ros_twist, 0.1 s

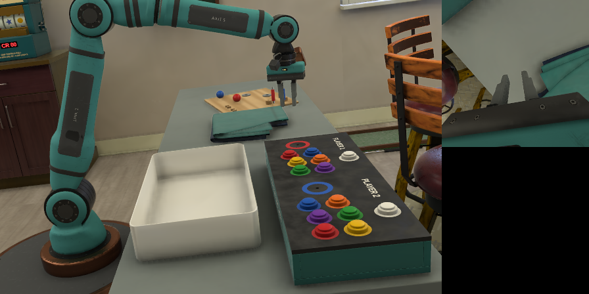R 788 -65 870, 0 -1 -100, -91 42 0, 25. Base. Camera 393 -1473 1238, 11 94 -32, 98 -16 -12

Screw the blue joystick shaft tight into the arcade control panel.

twist: {linear: {x: 0.058, y: 0.231, z: -0.001}, angular: {x: -0.01, y: 0.01, z: 0.34}}
gripper: {position: 0.025}
cmd_vel: {linear: {x: 0.000, y: 0.000}, angular: {z: 0.00}}
